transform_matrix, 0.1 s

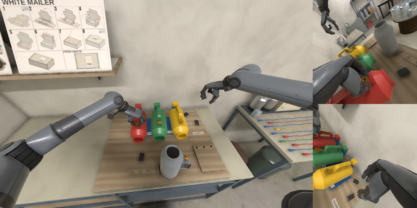R 590 -344 336, 0 0 -100, 91 42 0, 32, tips 17 23 124, 26 71 124, 6 71 125, -13 40 67. L 556 77 193, 0 1 -100, 4 100 1, 15, tips 18 -31 123, 25 -62 124, 6 -64 124, -13 -40 64. Base. Head -5 41. Camera 133 -7 723, 75 -6 -66, -9 -100 0
right matrix: -0.421 0.907 -0.001 0.590 0.907 0.421 0.004 -0.344 0.005 0.001 -1.000 0.336; gripper: 0.032; thumb: 0.017 0.023 0.124; index: 0.026 0.071 0.124; middle: 0.006 0.071 0.125; ring: -0.013 0.040 0.067
left matrix: -0.999 0.036 0.004 0.556 0.036 0.999 0.008 0.077 -0.004 0.009 -1.000 0.193; gripper: 0.015; thumb: 0.018 -0.031 0.123; index: 0.025 -0.062 0.124; middle: 0.006 -0.064 0.124; ring: -0.013 -0.040 0.064
base: 0.000 0.000 0.000
head: -0.086 0.721

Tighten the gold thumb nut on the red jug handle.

right matrix: -0.422 0.907 -0.002 0.590 0.907 0.422 0.005 -0.345 0.006 0.000 -1.000 0.335; thumb: 0.018 0.022 0.123
left matrix: -0.870 0.494 -0.001 0.557 0.494 0.870 0.009 0.076 0.005 0.007 -1.000 0.194; gripper: 0.000; thumb: 0.022 -0.065 0.107; index: 0.024 -0.045 0.117; middle: 0.006 -0.046 0.116; ring: -0.013 -0.040 0.062
head: -0.085 0.721
